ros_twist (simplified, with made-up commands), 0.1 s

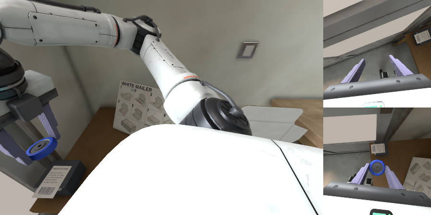R 417 -191 335, 24 0 -97, 0 -100 0, 60. L 439 188 337, 24 0 -97, 1 -100 0, 92. Base. Head -76 37. Camera 93 -84 591, 20 -77 -61, -97 -25 0

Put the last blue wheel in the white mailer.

right_twist: {linear: {x: 0.000, y: -0.003, z: -0.003}, angular: {x: 0.00, y: 0.00, z: 0.00}}
right_gripper: {position: 0.055}
left_twist: {linear: {x: 0.000, y: 0.000, z: 0.000}, angular: {x: 0.00, y: 0.00, z: 0.00}}
left_gripper: {position: 0.092}
cmd_vel: {linear: {x: -0.215, y: 0.004}, angular: {z: -0.60}}
head: {pan: 0.00, tilt: 0.00}
